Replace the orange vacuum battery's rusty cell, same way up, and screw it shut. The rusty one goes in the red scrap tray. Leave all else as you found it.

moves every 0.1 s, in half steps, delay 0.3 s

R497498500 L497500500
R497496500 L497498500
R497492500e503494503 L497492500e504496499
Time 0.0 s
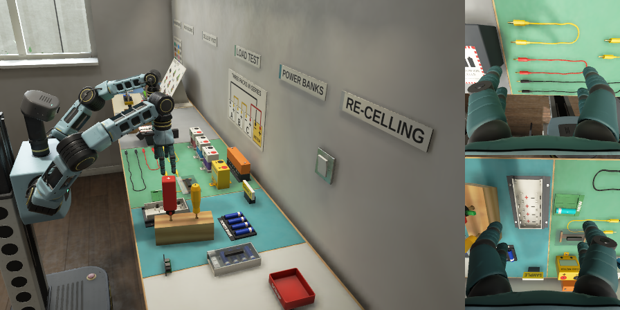C525 R444644540500600500465500594112t519434631i519566631m481566631r481434631e385617500 L413650655500600500535500406112t519566631i519434631m481434631r481566631e341621654

R497484500e503486503 L497484500e504486499
R497476500e501476501 L497476500e503476500
R497468500e501468501 L497468500e503470500
R497460500e503460503 L497460500e503462500
R497452500e503454503 L497452500e504456499
R497444500e503450506 L497444500e504452496
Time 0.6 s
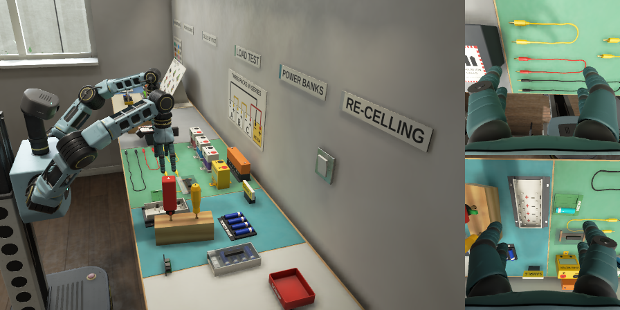C525 R444642540500600500465500594112t519434631i519566631m481566631r481434631e385615500 L413648656500600500535500406112t519566631i519434631m481434631r481566631e341619654

R497438500e503450509 L497436500e507452493
R497438500e503450509 L497440500e507452493
R497442500e504450507 L497444500e507452496
R497448500e503450503 L497448500e504452499
R497450500e503450503 L497450500e503452500
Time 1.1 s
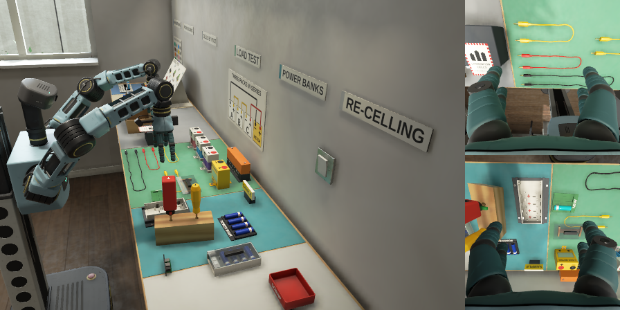C525 R444631540500600500465500594112t519434631i519566631m481566631r481434631e385604500 L413636656500600500535500406112t519566631i519434631m481434631r481566631e341609654

R499450499e503450503 L497450500e504452499
R499448499e503450503 L497448500e504452499
R497446500e503450503 L497446500e504450499
R497446500e503450503 L496446499e504450499
R497448500e503450503 L496448499e504450499
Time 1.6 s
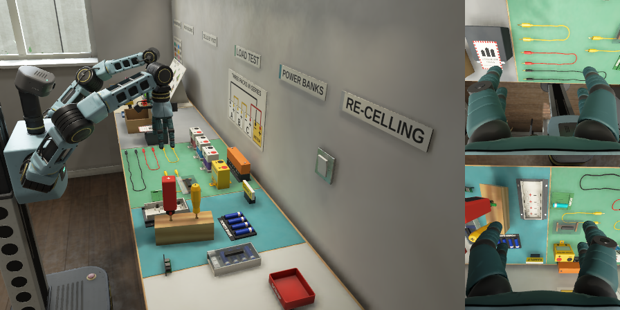C525 R444619540500600500465500594112t519434631i519566631m481566631r481434631e385593501 L413625656500600500535500406112t519566631i519434631m481434631r481566631e341597654

R497450500e503450503 L497450500e503452500
R497448500e503450503 L497450500e504452499
R497448500e503450503 L497450500e504452499
R497446500e501450504 L497446500e504452496
R497448500e503450503 L497448500e504452499
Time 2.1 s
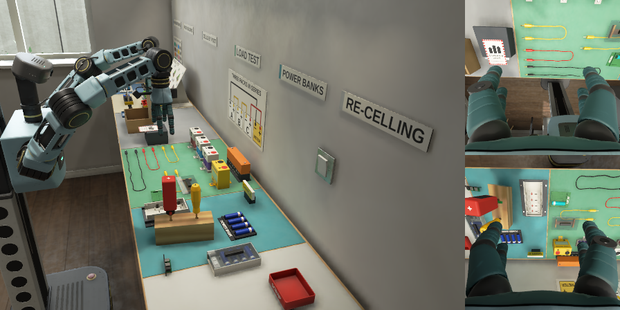C525 R444607540500600500465500594112t519434631i519566631m481566631r481434631e385581501 L413613656500600500535500406112t519566631i519434631m481434631r481566631e341586654

R497450500e501450501 L497450500e503450500
R497448500e503450503 L496450499e503450500
R497448500e503450503 L497448500e504450499
R497446500e503450503 L497446500e504450499
R496446499e503448503 L497446500e504450499
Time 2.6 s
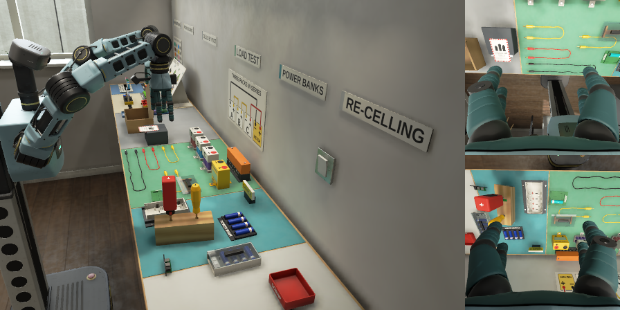C525 R444595540500600500465500594112t519434631i519566631m481566631r481434631e385570501 L413601656500600500535500406112t519566631i519434631m481434631r481566631e342574654

R497446500e501448504 L496446499e504450499
R497446500e501448504 L496446499e504450499
R497446500e503450503 L497446500e504450499
R497448500e503450503 L497448500e504450499
R497446500e503450503 L497448500e506450497
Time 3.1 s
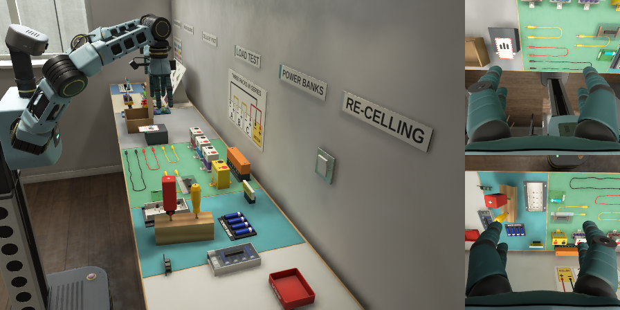C525 R444584540500600500465500594112t519434631i519566631m481566631r481434631e385558501 L413589656500600500535500406112t519566631i519434631m481434631r481566631e341562654

R497446500e501448504 L497446500e504450499
R496446499e503448503 L497446500e504450499
R496446499e503448503 L494446500e504450499
R497446500e503450503 L494448500e503450497
R496446501e503450506 L496448499e504450499
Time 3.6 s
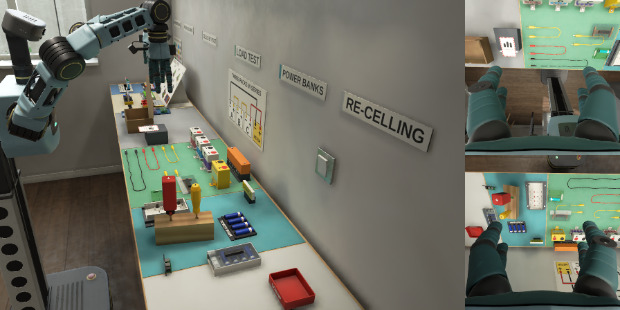C525 R444572540500600500465500594112t519434631i519566631m481566631r481434631e385546501 L413578656500600500535500406112t519566631i519434631m481434631r481566631e342550654

R496448501e503450503 L497448500e504452499
R497452500e501450501 L497452500e503452500
R497458500e503452497 L497458500e500452503
R497466500e503458497 L497466500e499458504
R496474499e501470499 L497474500e501470501
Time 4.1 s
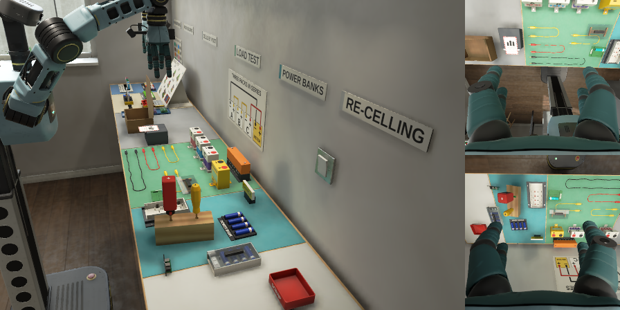C525 R444560541500600500465500594112t519434631i519566631m481566631r481434631e385534501 L413566655500600500535500406112t519566631i519434631m481434631r481566631e341539654

R496482499e501482501 L496482501e503484500
hold
L496496499
hold
hold
